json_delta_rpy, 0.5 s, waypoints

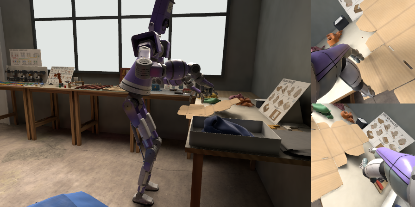R 449 -269 945, 5 5 -100, 82 57 7, 0, tips 32 78 96, 26 142 99, 5 29 79, -10 38 58. L 382 208 839, -2 0 -100, -100 -1 2, 88, tips 15 5 124, 24 -98 125, 7 -98 125, -10 -41 66. Base. Camera 415 -1579 1165, -21 96 -20, 98 22 2

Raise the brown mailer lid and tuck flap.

{"right": {"position": {"x": 3.1, "y": 0.3, "z": -8.5}, "rotation": {"roll": 0.1, "pitch": -0.9, "yaw": 0.0}, "thumb": {"thumb_x": 0.3, "thumb_y": -0.2, "thumb_z": 0.0}, "index": {"index_x": 0.5, "index_y": 3.6, "index_z": -4.5}, "middle": {"middle_x": 0.0, "middle_y": 5.2, "middle_z": -9.0}, "ring": {"ring_x": 0.0, "ring_y": 0.5, "ring_z": 0.3}}, "left": {"position": {"x": 5.5, "y": 0.5, "z": -10.1}, "rotation": {"roll": 0.1, "pitch": -1.0, "yaw": 0.0}, "thumb": {"thumb_x": 0.4, "thumb_y": -0.5, "thumb_z": 0.0}, "index": {"index_x": 0.0, "index_y": 0.2, "index_z": 0.0}, "middle": {"middle_x": -0.4, "middle_y": -0.4, "middle_z": 0.0}, "ring": {"ring_x": 0.0, "ring_y": 0.1, "ring_z": 0.0}}}
